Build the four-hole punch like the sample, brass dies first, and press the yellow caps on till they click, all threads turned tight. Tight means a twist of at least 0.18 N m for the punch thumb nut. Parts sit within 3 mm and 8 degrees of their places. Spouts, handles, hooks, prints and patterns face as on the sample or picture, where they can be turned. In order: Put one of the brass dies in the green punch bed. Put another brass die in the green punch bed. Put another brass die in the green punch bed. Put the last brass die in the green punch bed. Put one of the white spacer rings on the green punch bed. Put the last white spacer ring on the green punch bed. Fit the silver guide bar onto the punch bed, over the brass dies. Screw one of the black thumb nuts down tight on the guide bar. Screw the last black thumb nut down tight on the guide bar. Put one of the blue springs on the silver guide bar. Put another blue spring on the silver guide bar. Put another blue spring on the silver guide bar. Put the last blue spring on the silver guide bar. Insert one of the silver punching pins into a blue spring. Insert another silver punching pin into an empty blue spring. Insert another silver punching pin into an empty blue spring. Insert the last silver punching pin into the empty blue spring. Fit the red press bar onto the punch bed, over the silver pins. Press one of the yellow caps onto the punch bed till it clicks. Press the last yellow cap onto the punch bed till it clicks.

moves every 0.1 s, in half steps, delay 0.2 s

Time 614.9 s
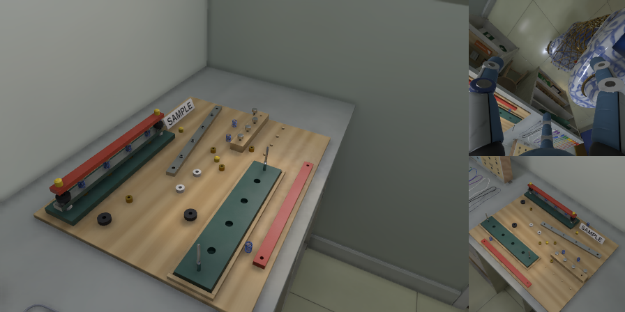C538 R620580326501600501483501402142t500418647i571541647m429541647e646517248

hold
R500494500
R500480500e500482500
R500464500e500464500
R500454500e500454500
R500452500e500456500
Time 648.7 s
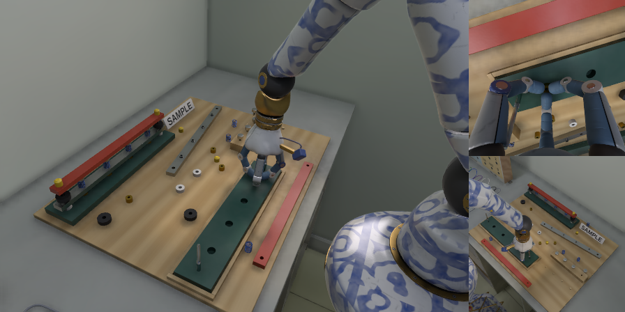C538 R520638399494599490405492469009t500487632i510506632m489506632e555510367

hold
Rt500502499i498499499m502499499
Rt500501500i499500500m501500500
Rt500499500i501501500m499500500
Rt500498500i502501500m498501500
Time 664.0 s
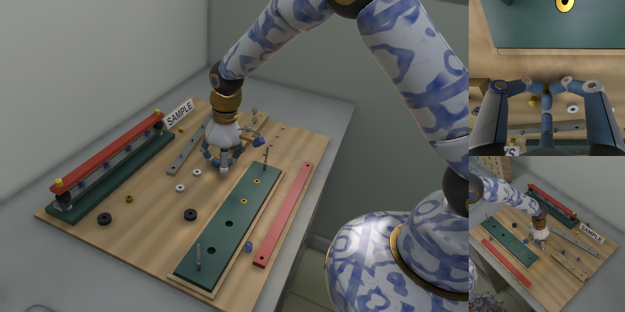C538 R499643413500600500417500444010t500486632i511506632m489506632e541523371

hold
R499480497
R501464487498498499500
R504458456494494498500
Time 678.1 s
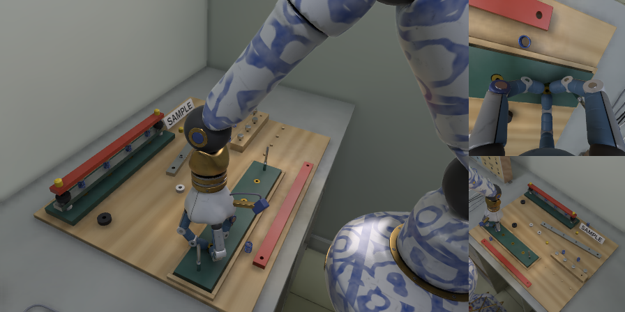C538 R495639348504599488434494425010t500487632i513506632m489506632e542512345

R501500498509500504500
Ri498499499
hold
Rm502498499
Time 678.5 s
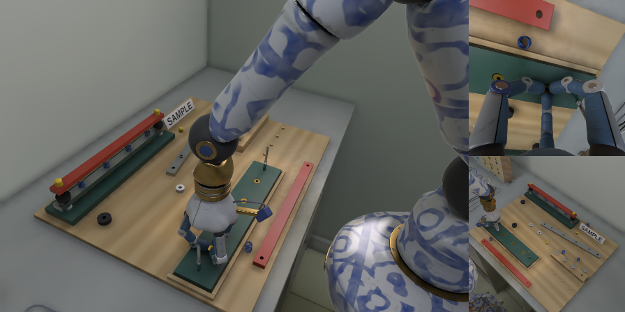C538 R495639348501600497434498425009t500487632i511507632m489506632e543511341

Ri498498499
hold
hold
Rt500501499i499499499m501499499
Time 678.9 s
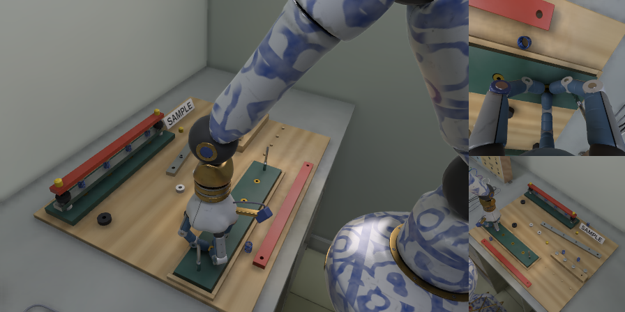C538 R495639348501600497434498425009t500487632i511506632m490506632e543511341

Rt500501500i500500499m500501500
Rt500499500i501501500m499501500
Rt500498500i502501500m498501500
Rt500495500i504502500m495502500
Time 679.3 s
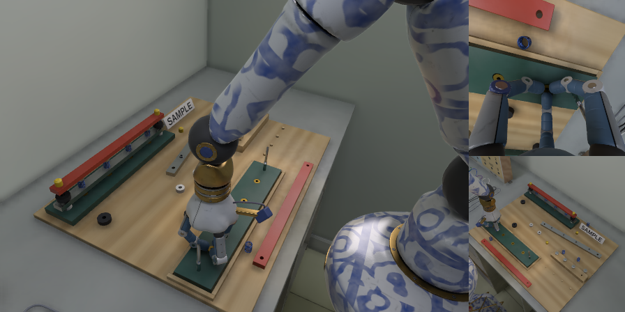C538 R495639348501600497434498425009t500487632i512506632m489506632e543511341

Rt500495500i504503500m495503500
Ri503502501
hold
hold
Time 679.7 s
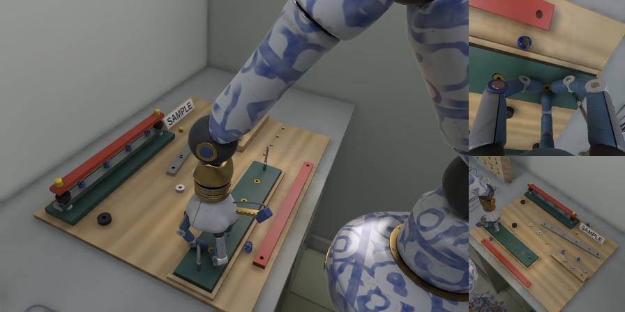C538 R495639348501600497434498425019t500482632i515509632m485509632e543511341

hold
R500490500
R500472500
R500460500
R500462500
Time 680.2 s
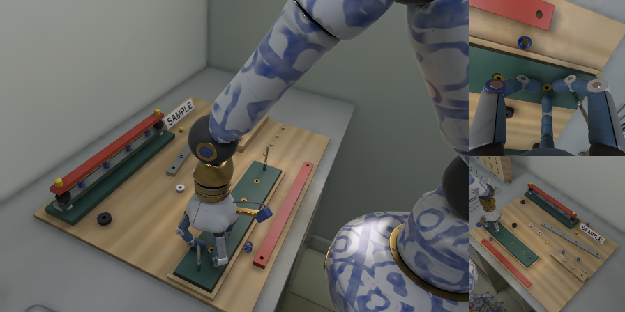C538 R495638348501600497434498425021t500481632i516509633m484510632e544510341

R500474500
hold
R500496500
hold
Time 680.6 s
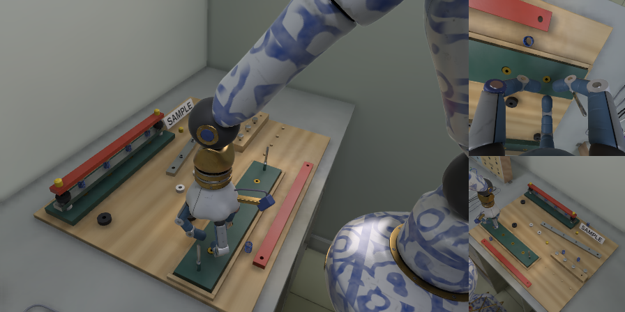C538 R495631348501600497434498425021t500481632i516509633m484510632e548507340

hold
Rt500497503i503502502m497501503
Rt500484511i514508511m486508511
Rt500462517i534519517m466519517
Rt500453512i546527511m454527511
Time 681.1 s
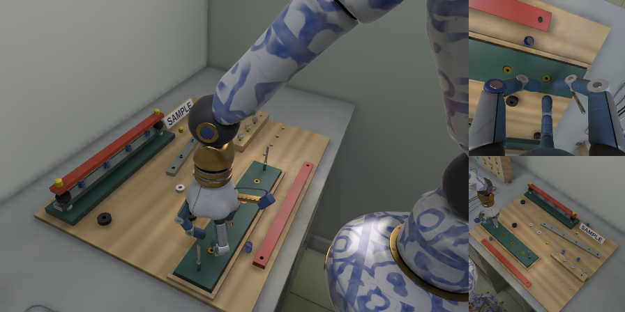C538 R495631348501600497434498425032t500476637i521512637m479512637e548507340

Rt500457502i540523502m460523502
Rt500473497
hold
hold
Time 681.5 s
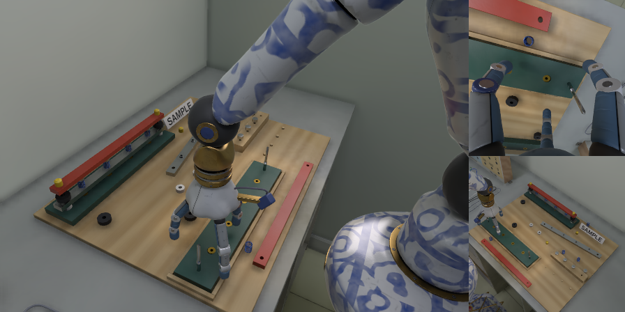C538 R495631348501600497434498425141t500422648i568539648m432539648e548507340

hold
R493488519500502500500t500510500i495498500m505497500
R482476540502506501500t500513500i490495500m510494500
R469474570502512501500t500511500i491495500m510494500
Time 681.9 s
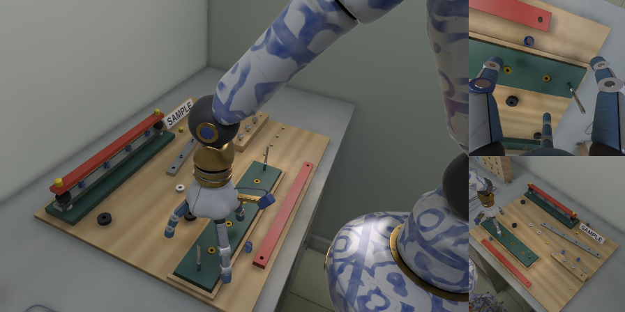C538 R495630349501600497434498425142t500421647i569540647m431540647e548507341

R461480592502516501500t500507499i491495499m509495499
R455488607502518501500t500506500i491495500m509495500e467524530
R453492606502518501500t500505500i491494500m510494500
R454498602504518501500t500505500i490494500m510494500
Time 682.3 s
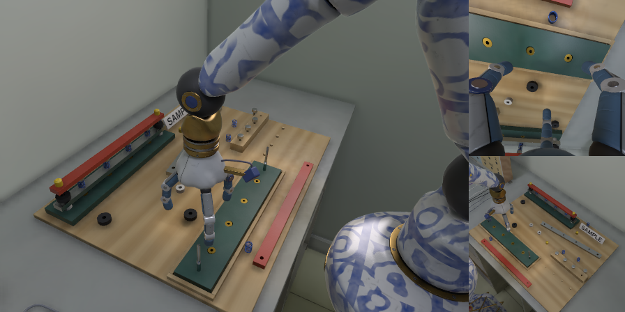C538 R487626366501600498427499432114t500434647i556533647m444532647e545510346

R458502599504518501500t500506500i491494500m510494500
R463508585504514501500t500507500i490494500m510494500
R471512566504512501500t500508500i490494500m510494500
R482514542t500508500i490494500m510494500
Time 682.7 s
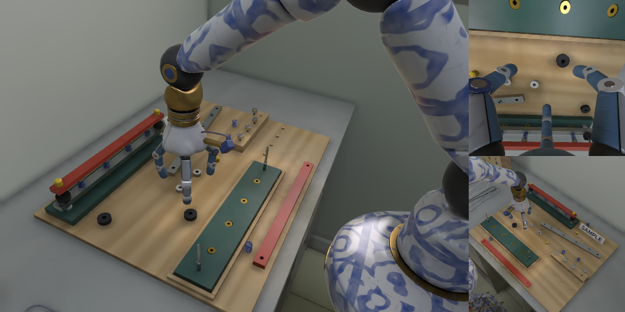C538 R478627386501600499419500441091t500442647i545526647m456525647e537518354

R491514524t500509500i490494500m510494500
R496510509t500508500i489494500m511494500
Rt500511500i489494500m511494500
Rt500512500i489494500m511494500
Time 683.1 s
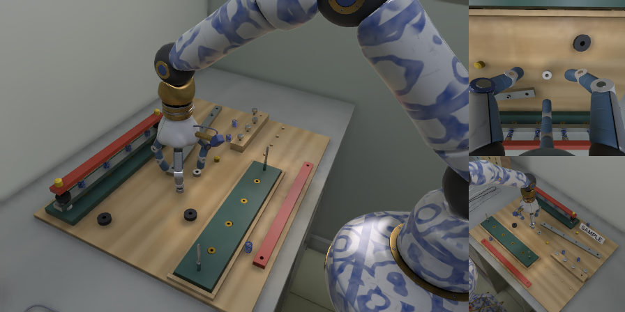C538 R475629393500600500417500444065t500453647i533519647m468518647e534522357

R500498500t500512500i490494500m506496500
Rt500512500i495497500m505497500
Rt500512500i496498500m503498500
Rt500502500i496498499m503498499
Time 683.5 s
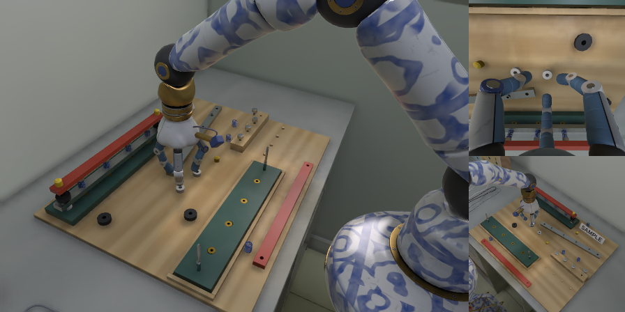C538 R475629393500600500417500444039t500468647i521512647m478513647e534522357

Rt500504498i492495497m508496497
Rt500505500i500500499m501500500
Rt500504499i498499499m502499499
R500502500t500505499i496498498m505497498
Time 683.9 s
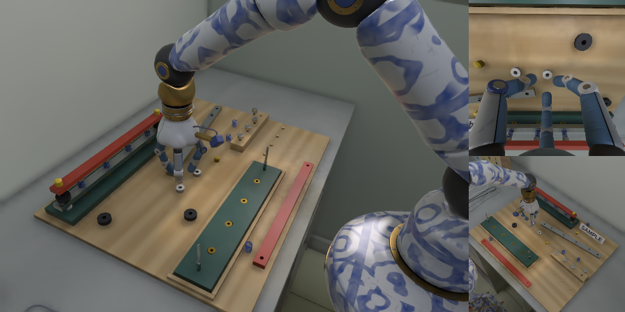C538 R475629393500600500417500444025t500475646i516509645m484510645e534522357

R498512499t500500501i502501501m499501501
R498524499t500500501m496502502
R498536499
R500542500
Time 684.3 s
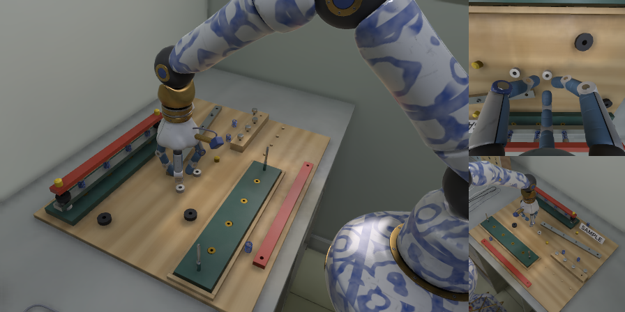C538 R475632393500600500417500444025t500477647i517510646m483510646e533523358

R500536500
R500524500500502500500
R500512500
R500504500500500500500
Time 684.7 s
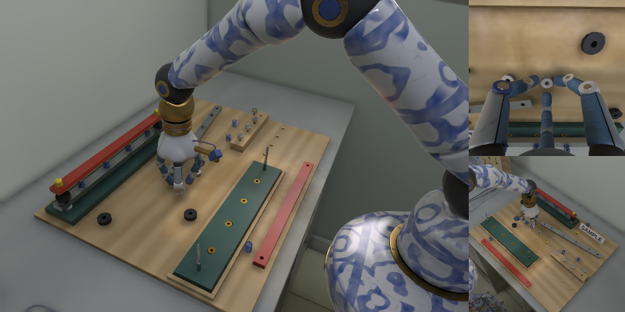C538 R475639392500600500417500444028t500477647i519511646m481511647e530527359

hold
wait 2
R500502500
R500506500
R500506500
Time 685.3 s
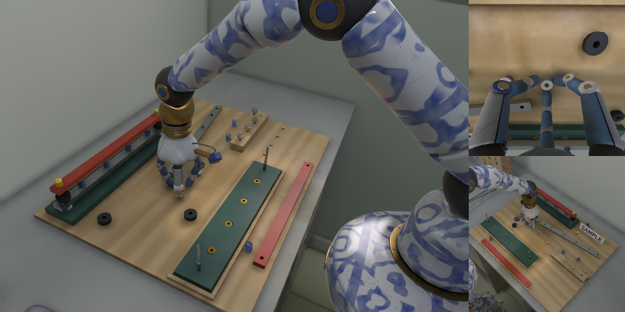C538 R475640392500600500417500444028t500477647i519511646m481511647e530527359

R502504501
R502500501
hold
R500500500
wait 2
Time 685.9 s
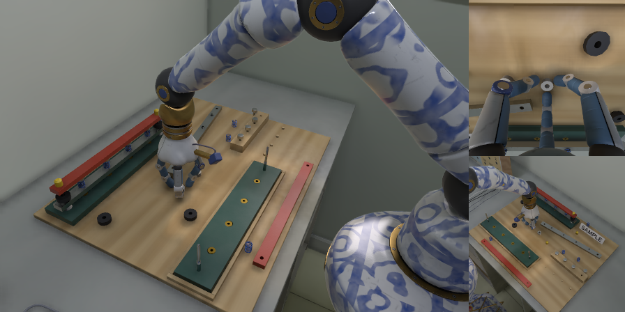C538 R475640393500600500417500444028t500477646i519511646m481511647e530527359

hold
Rt500505500i496498500m504497500
R501498498
Rt500505500i496498500m505497500
Rt500505500i496497500m505497500
Rt500505500i496497500m505497500
Rt500501499i498499499m503499499
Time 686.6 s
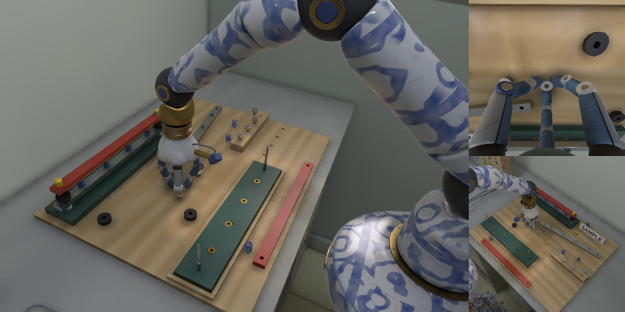C538 R475640392500600500417500444019t500483647i515509647m485509647e530527359

Rt500504497i494497496m506496496
Rt500505497i493496496m508495495
Rm507496496
Rm506496497
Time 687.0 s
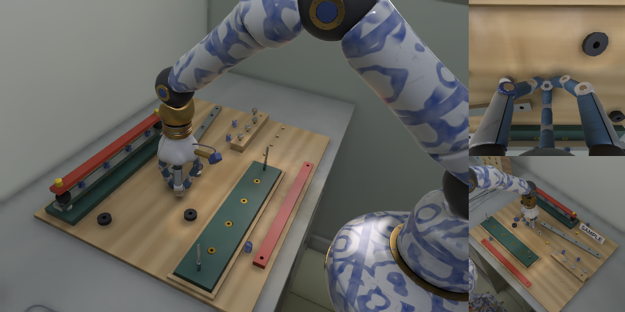C538 R475640392500600500417500444016t500484646i514508646m486508647e530527359

hold
hold
R501478498
R504456491
R510434469
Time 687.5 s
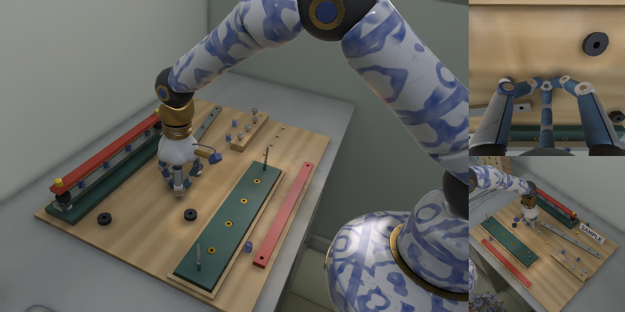C538 R475640392500600500417500444016t500484646i514508646m486508647e531526359

R516426446
R520428426
R523440412
R526454405
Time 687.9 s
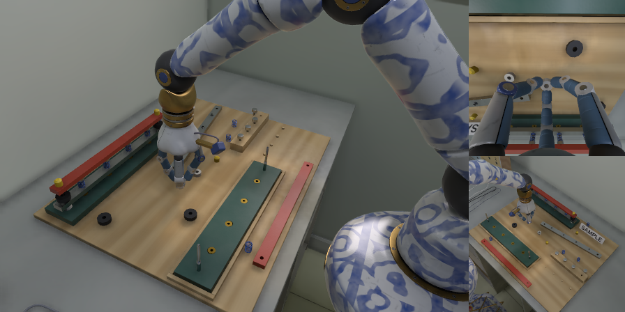C538 R477626385500600501417500444016t500484646i514508646m486508647e538516351

R527464401
R528470399
R527476397
R525484400
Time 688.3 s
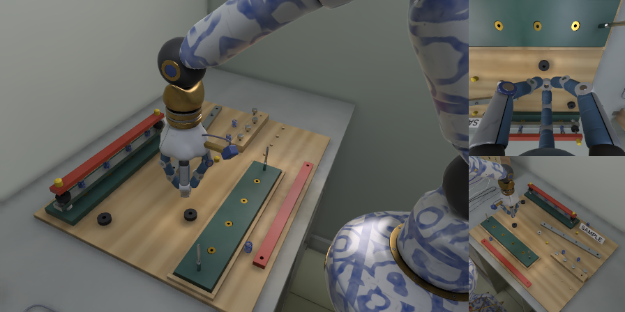C538 R482617365500600501417500444016t500484646i514508646m486508647e548507342

R525492407
R522498421
R515504437
R511510459
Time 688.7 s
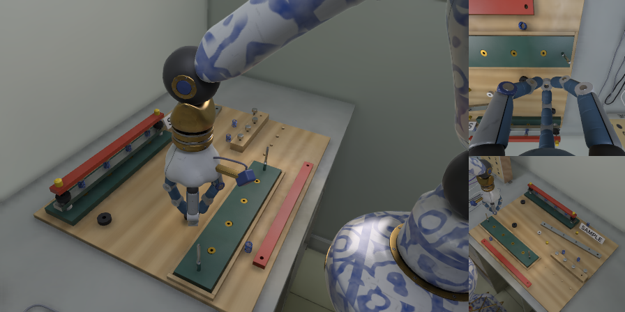C538 R488614345500600501417500444016t500484646i514508646m486508647e554503335

R507512477
R502508488i495496497
hold
hold
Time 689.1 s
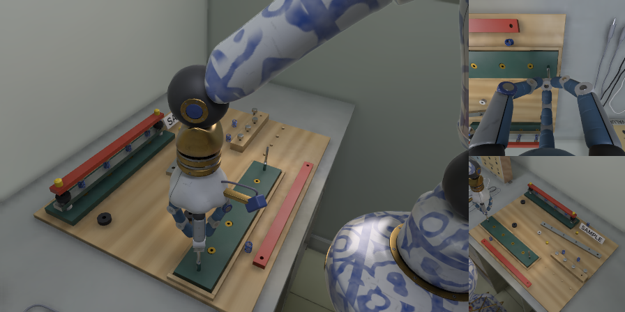C538 R490616337500600500417500444016t500484646i514508646m486508647e555503333

hold
hold
hold
hold
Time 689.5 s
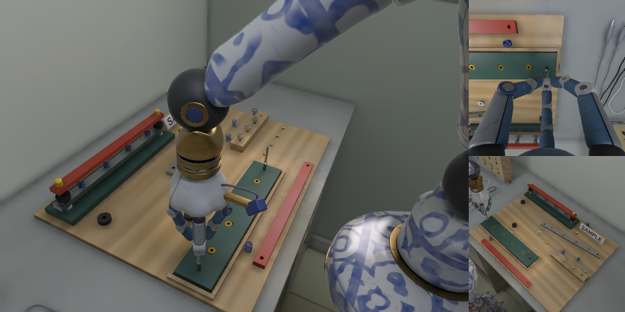C538 R490616337500600500417500444016t500484646i514507646m487508646e555503333

Rt500506498m505495497
R497504501
R498518499
R498534499
R500550500
R500558500
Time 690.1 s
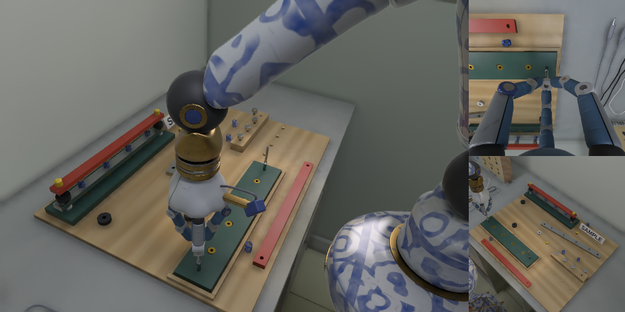C538 R489619337500600500417500444016t500483647i514507646m486507646e552505333

R502560501
R500556500e467522492
R500542500
R500526500
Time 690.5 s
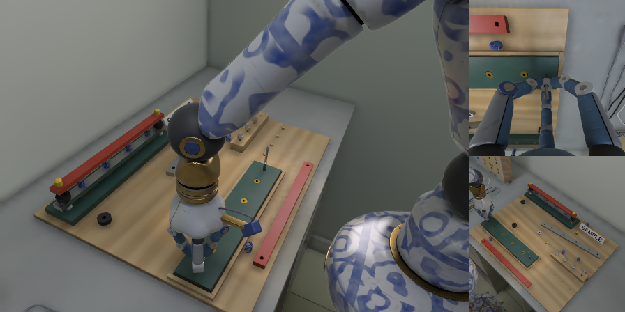C538 R490631337500600500417500444016t500483647i514507646m486507646e545509332

R502510501
R502504501
hold
hold
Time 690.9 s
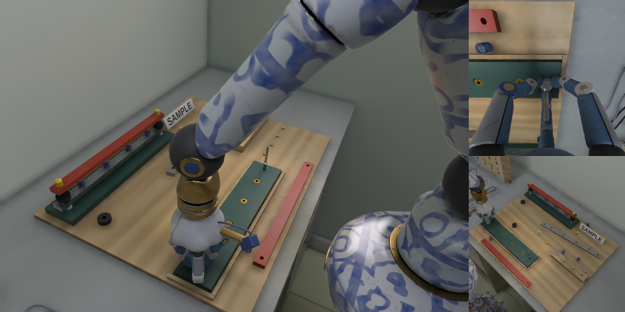C538 R490635337500600500417500444016t500483647i514507646m486507646e543511332

Rt500505498i497497499m504497498
Rt500502499i499499499m501499499
Rt500499500i501500500m499500500
Rt500498500i501501500m499500500
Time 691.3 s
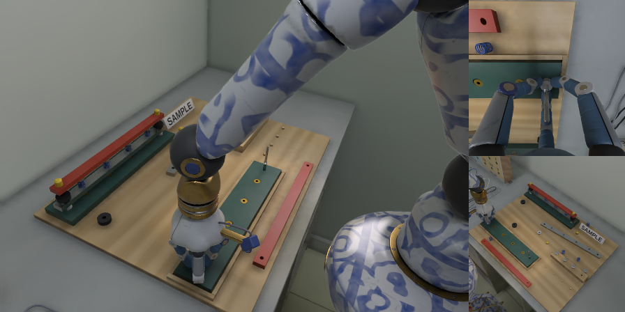C538 R490635337500600500417500444016t500483647i514508646m486507647e543511332

Rt500498500i501501500m499501500
Rt500498500i502501500m498501500
Rt500496500i504502500m496502500
Rm496502500
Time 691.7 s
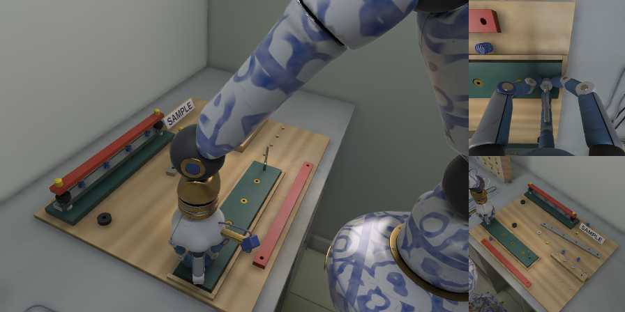C538 R490636337500600500417500444020t500481647i515509646m484508647e543511332

hold
Ri501501500m499501500
Rm500501500
hold
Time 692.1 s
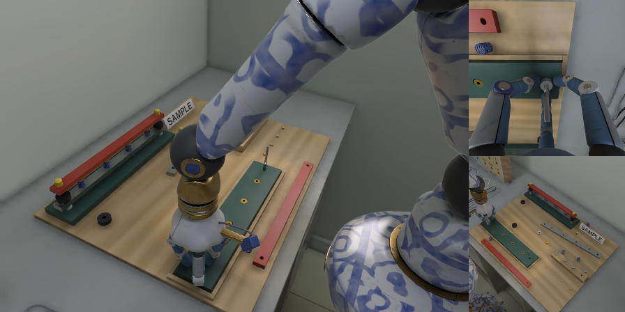C538 R490636337500600500417500444028t500478647i519511646m481511647e543511332

R500496500
R500478500
R500454500
R500424500
R501404503
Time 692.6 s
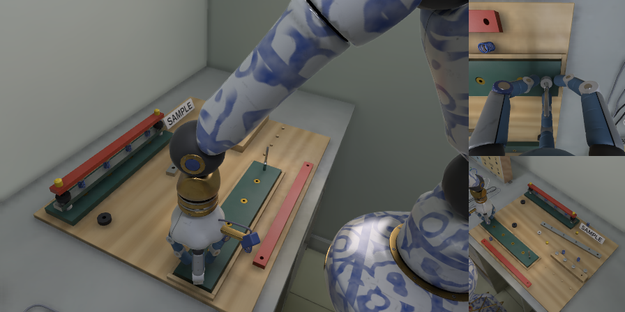C538 R489631337500600500417500444028t500478647i519511646m481511647e546509332

R500396511
R499402525
R494426555
R493456585
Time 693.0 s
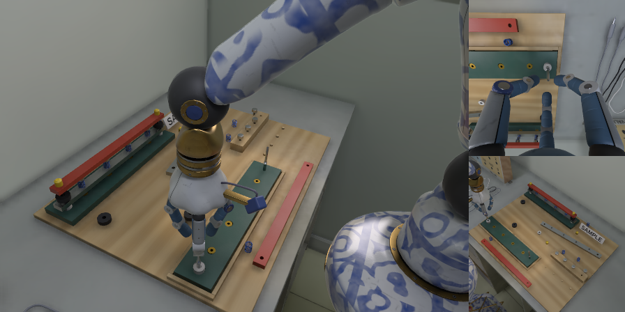C538 R489611339500600500417500444028t500477647i519511646m481511647e557502334

R490486603
R491506608
R489520607
R492528604
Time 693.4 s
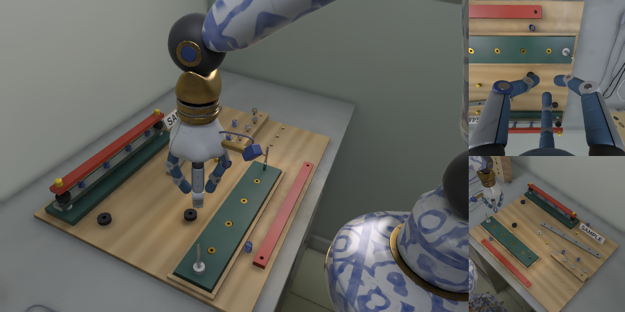C538 R487606358500600500417500444028t500478647i519511646m481511647e556503339

R493534602
R491536602
R490542599
R493544598
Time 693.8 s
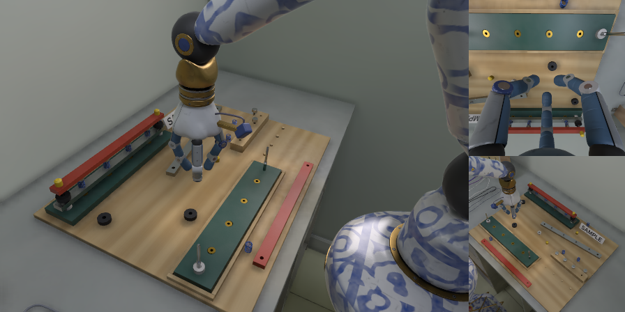C538 R485613380501600500417500444028t500478647i519511646m481511647e548508348

R493546591
R494546583
R495544569
R497536552e477532527
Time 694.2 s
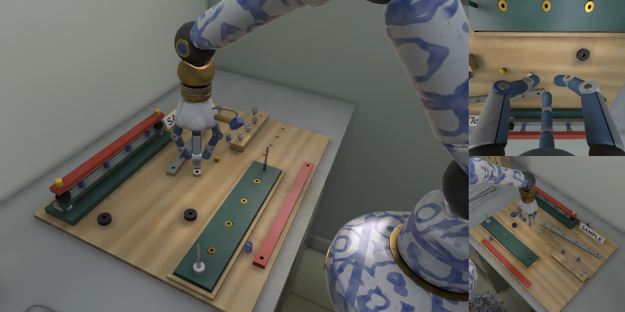C538 R484622399501600500417500444028t500478647i519511646m481511647e540517359

R498528533
R497520518
R499512508
hold
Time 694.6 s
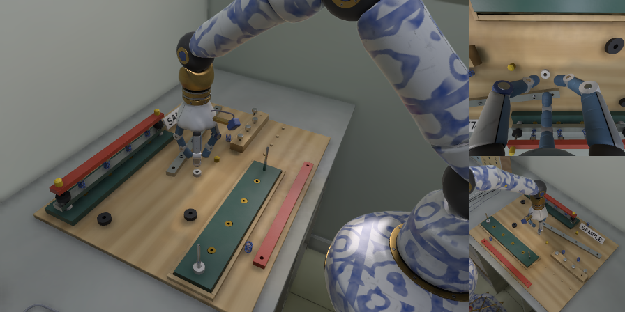C538 R483629407501600500417501444028t500478647i519511646m481511647e537522364

hold
hold
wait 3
R500512500
R500526500
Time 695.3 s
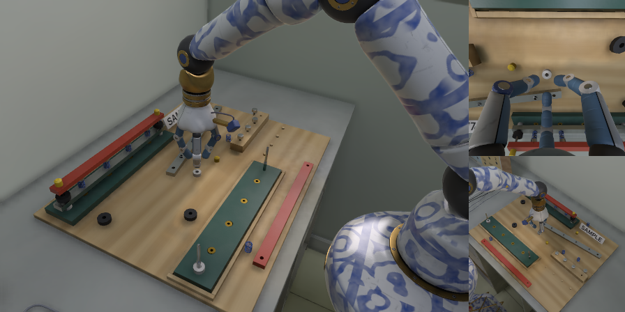C538 R483629407500600500417500444028t500478647i519511646m481511647e537522364

R500538500
R500542500
R500536500
R500528500
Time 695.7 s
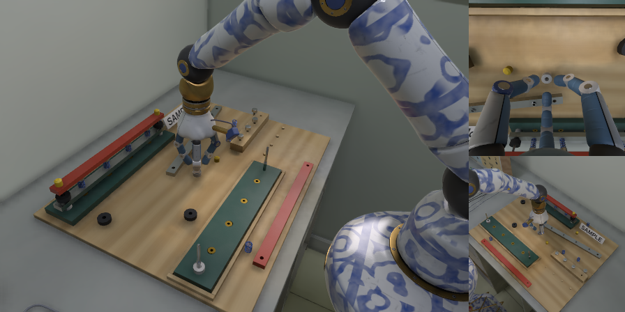C538 R483636407501600500417501444028t500478647i519511646m481511647e534525365

R500514500
hold
hold
hold
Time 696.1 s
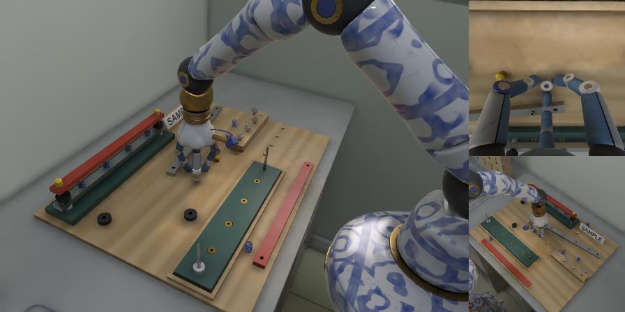C538 R483640407500600500417500444028t500477647i519511646m481511647e533527366

Rt500506500i496498500m505497500
hold
Rt500506500i496498500m505497500
Rt500506500i496498500m505497500
Rt500506499i496498500m505497499
Rt500503498i497498498m504498497
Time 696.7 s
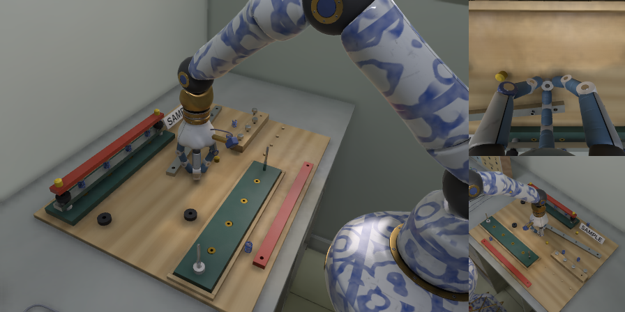C538 R483640407500600500417500444017t500484647i515509647m486508647e533527366

Rt500505497i493495496m508495495
Rt500505497
Rm507496497
Rm506497497
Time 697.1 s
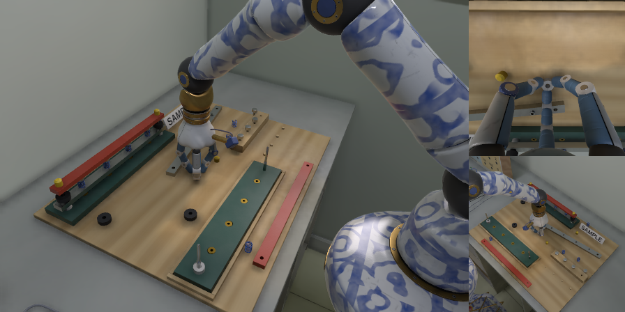C538 R483640407500600500417500444015t500485647i515509647m487508646e533527366

hold
hold
R502480501
R508456501
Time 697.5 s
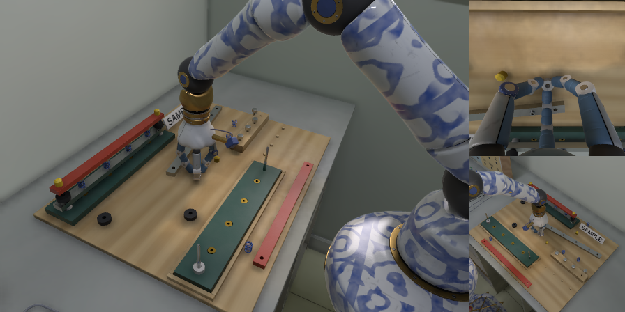C538 R483640407500600500417500444015t500485647i515509647m487508646e533527366

R525432501
R546420503
R564422505
R580434505
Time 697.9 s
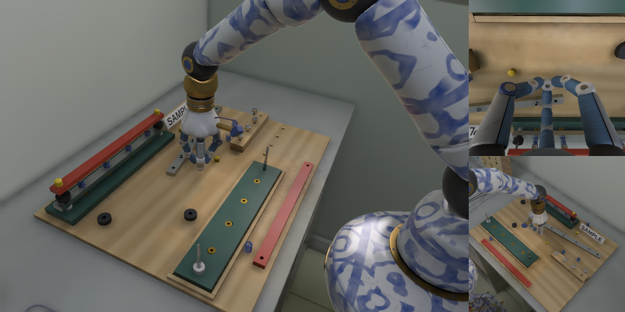C538 R488628408500600501417500444015t500485647i515508647m487508646e540519364

R590448505
R597460505i492497496
R597472505
R592482505
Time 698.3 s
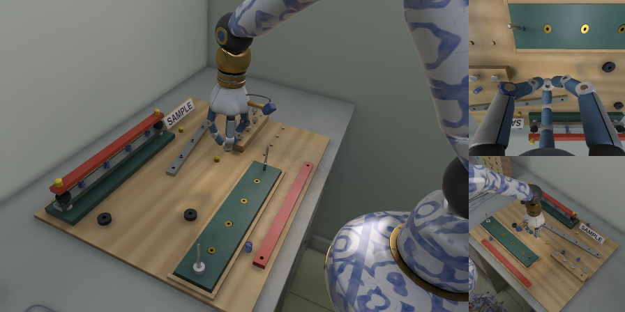C538 R506616409500600501417500444015t500485647i515509646m487508646e554508360

R578494504
R561502504
R540510502
R523512502
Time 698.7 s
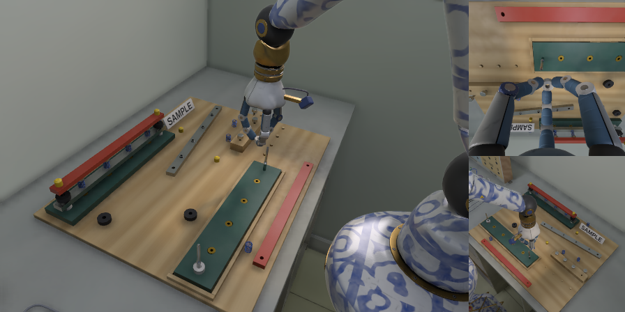C538 R522614410500600500417500444015t500485647i514509646m487508646e564503358

hold
R502502501
hold
hold
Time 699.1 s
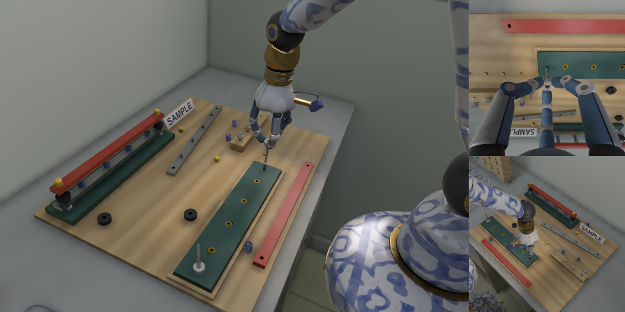C538 R525616410500600500417500444015t500485647i514509646m487508646e564503358

R500500500
hold
Ri493495497
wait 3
R501502498
R501504498
